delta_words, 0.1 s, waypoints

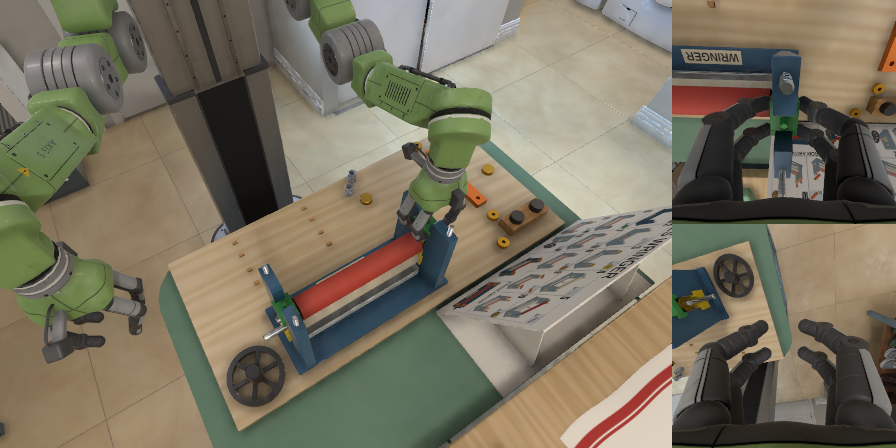R -323 538 196, 0 100 0, -94 1 -33, 33, tips 18 -25 147, 18 24 146, -18 24 147, -18 -24 146. L 152 628 415, -1 100 1, 85 0 53, 25, tips 19 21 145, 18 -20 145, -18 -21 145, -18 21 145. Base. Camera 800, -2 83 55, 100 3 0

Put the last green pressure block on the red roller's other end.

R up 1 cw 1 close 1t500500500i500500500m500500500r500500500 L down 18 away 1 tipaway 0 close 15t499470484i500542475m500542475r500458475 B500499500
